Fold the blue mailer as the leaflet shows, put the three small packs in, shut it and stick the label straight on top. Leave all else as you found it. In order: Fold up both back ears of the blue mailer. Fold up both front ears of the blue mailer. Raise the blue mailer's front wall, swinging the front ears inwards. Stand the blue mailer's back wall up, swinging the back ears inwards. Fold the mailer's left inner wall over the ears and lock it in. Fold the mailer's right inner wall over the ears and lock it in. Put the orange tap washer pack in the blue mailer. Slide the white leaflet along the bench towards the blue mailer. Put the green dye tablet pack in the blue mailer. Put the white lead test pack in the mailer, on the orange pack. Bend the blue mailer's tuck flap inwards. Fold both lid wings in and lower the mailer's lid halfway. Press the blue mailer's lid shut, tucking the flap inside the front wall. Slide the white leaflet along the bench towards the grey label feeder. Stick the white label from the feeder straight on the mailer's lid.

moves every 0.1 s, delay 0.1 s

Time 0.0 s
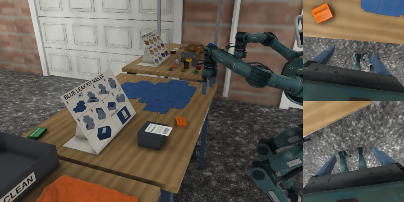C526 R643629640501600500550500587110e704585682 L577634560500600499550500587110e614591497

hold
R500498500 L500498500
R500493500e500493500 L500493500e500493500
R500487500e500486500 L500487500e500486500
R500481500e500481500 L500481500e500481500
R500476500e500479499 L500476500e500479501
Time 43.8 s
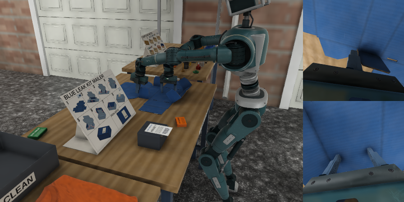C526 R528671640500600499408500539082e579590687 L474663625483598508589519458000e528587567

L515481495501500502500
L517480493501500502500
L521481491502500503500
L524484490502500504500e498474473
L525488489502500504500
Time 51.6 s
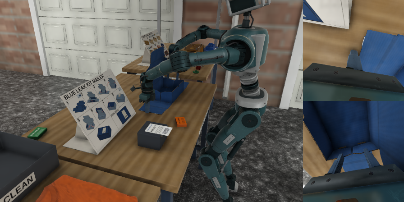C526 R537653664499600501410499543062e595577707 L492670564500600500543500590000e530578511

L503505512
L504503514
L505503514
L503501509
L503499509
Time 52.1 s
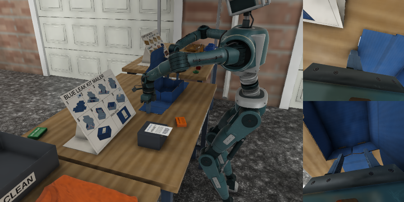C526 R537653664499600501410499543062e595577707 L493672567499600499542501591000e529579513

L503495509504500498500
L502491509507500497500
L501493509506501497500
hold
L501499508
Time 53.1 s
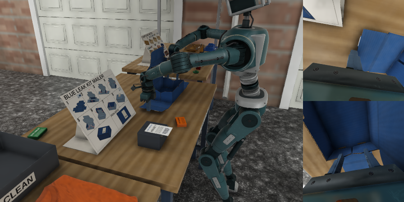C526 R537653664499600501410499543061e595577707 L494668568504600508542491591000e530579509

L509477523516501493510e506498489
L512479529514502496508e502496496
L514481534514501499519
L511480529512501503500
L510479526509501506523
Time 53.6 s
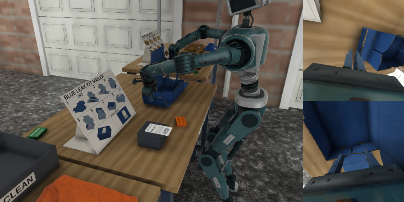C526 R537653664499600500410499543061e595576707 L500655580511592537540461583014e534578503

L509480525507501508500
L508482524505500508518
L507486523504500507500
L507490524504500507518
L507496523503500507500
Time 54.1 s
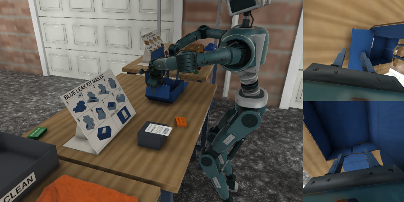C526 R537653664499600500410499543061e595577707 L505645592498588547547459578049e535576500

L506500522503501506517e495496508
L505505521503501506500
L505507522502500506506
L505509522502500504500
L504509521
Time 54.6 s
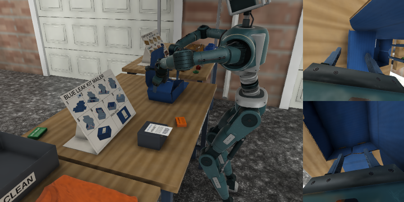C526 R537653664499600500410499543061e595576707 L508645602488585552551460576074e532575505

L503508519
L502507518500501500497
L502508517
L502509515e493502515
L502511513497498502500e493500517
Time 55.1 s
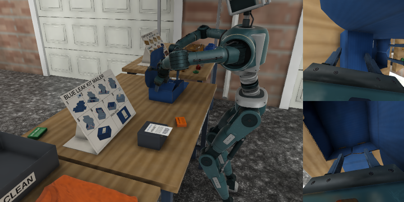C526 R537653664499600501410499543062e595576707 L512648613488584553553460575071e529577513

L501514511494497503493e492501520
R501514500 L501517507492496503500e493502521
R501511500 L500520503490496503487
R501508500 L499523501490496503500
R501506500 L500524500492497503484
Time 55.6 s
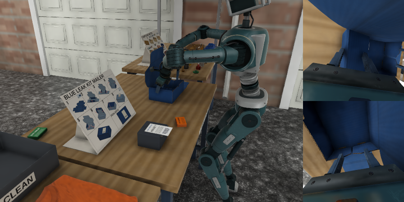C526 R537653664499600501410499543062e595577707 L511653614479588542550473582057e526577522

R502505500 L500523498492497503500
R503503500 L501521498491496503492
L500521497488495504500
L499520496487495504487
L498513495492496503500
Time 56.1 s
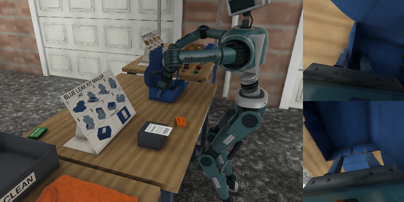C526 R537653665500600500410500543063e595576707 L511664613468592521544495590033e524580533

L499507496497499501490
L499506496499500499490
L499504496500500499490
L499503496500500499491
L499503496500501499492
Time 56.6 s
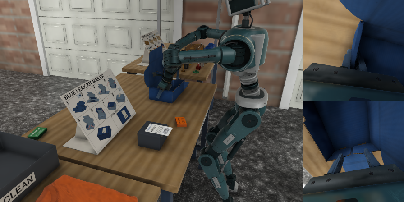C526 R537653665500600500410500543063e595576707 L510666611465592516542500591014e523581536

L499503496500500499493
L500502497500500499495
L500502498500500499495
hold
L500502498500500499500
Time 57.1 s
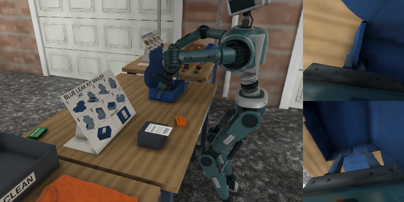C526 R537653665500600500410500543063e595576707 L509666610465592516542500591009e523581535

hold
hold
hold
hold
hold
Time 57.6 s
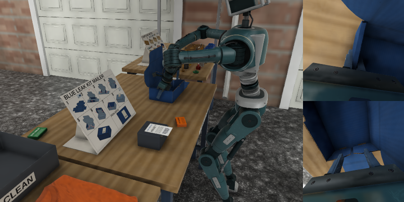C526 R537653665500600500410500543063e595576707 L509666610465592515542501591009e523581536

L500506500500500499507e500501502
L499511500e500504503
L499514499e500505503
L499517498
L500518496
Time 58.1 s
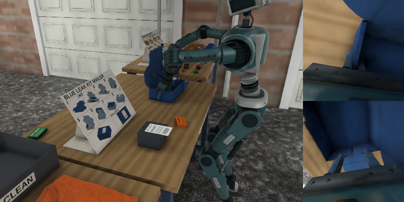C526 R537653665499600500410500543063e595576707 L509667610465592516542501591009e523581536

L500520495
L500522494
L500524493
L500524493
L499522494500500500507
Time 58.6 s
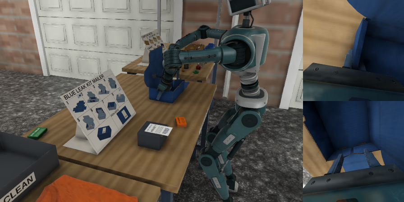C526 R537653665499600500410500543063e595576707 L509669610466593516542500591010e523582536

hold
hold
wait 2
R500490500500502499497 L499512498
R501478502500506499488 L499504502
R502479505500515500500 L499502503
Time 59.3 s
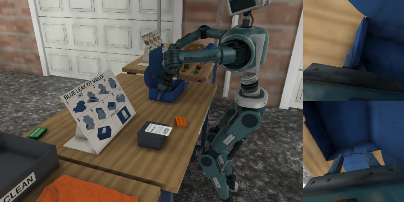C526 R538651665500600500410501544062e595576707 L510669610467593515542500591010e523582536

R504489508500524501489e507490505 L498502502
R505497509500529500500 L494502491
R504500509500530500492 L490502481
R504502508500529500500 L487503474e503497477
R504503509500528500491 L487503473e504496476
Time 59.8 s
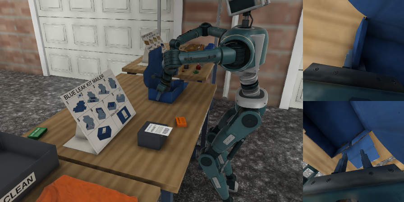C526 R539645669500600500436500577034e599572710 L508669607467593515541500591010e524582533

R505503509500529500500 L487503473e504496476
R505503508500529500492e506501504 L488503475
R504502509500529500500 L491504484
R503500509500529500492 L495505493
R505503509500529499500
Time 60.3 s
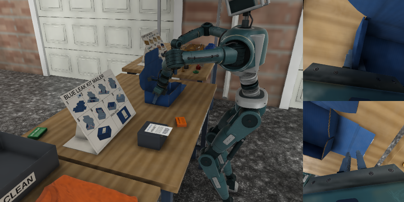C526 R542646673500600500480500598018e603572713 L503669596467593515541500591010e525579524

R504502509500529500490
R504502509500529500500
R504502508500527500500e507497504
R503502505500518500500e504497502
hold
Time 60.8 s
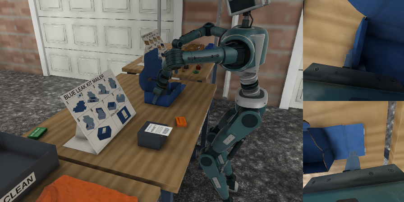C526 R545647678500600500537500593000e607572715 L502669596467593515541500591010e525579524

R499500500
hold
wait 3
R500500499
hold
hold
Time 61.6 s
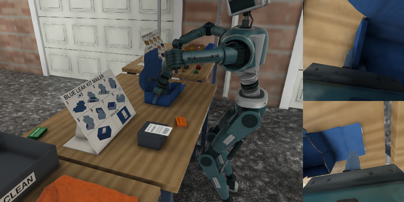C526 R545647678500600500543500591000e607572715 L502669596467593515541500591010e525579524

hold
R504516515
R509531530
R511538535
R510536531500499500500
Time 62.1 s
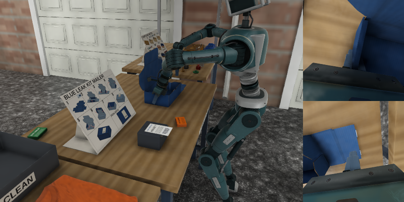C526 R548655686500600500543500591000e610575717 L502669596467593515541500591010e525579524

R507532521
R503528509
R500525503500500500500e495509497
R499521499e492505496
R496512493e492503496
